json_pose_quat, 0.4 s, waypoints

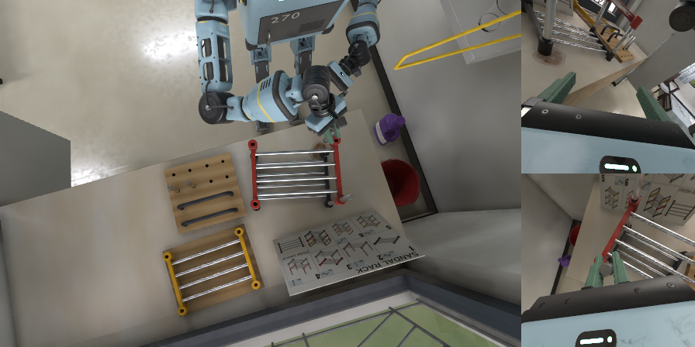R 500 -2 315, 48 28 -83, 50 -86 0, 16. L 286 52 113, 50 -83 -24, -74 -56 37, 110. Base. Camera 698 -269 1190, -16 3 -99, 23 97 -1
{"right": {"position": [0.500, -0.002, 0.315], "rotation": [0.076, -0.924, -0.250, -0.280], "gripper": 0.016}, "left": {"position": [0.286, 0.052, 0.113], "rotation": [0.403, 0.749, -0.245, 0.466], "gripper": 0.110}, "base": [0.000, 0.000, 0.000]}

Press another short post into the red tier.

{"right": {"position": [0.499, 0.006, 0.315], "rotation": [0.078, -0.923, -0.253, -0.281], "gripper": 0.000}, "left": {"position": [0.286, 0.051, 0.112], "rotation": [0.403, 0.747, -0.247, 0.468]}}
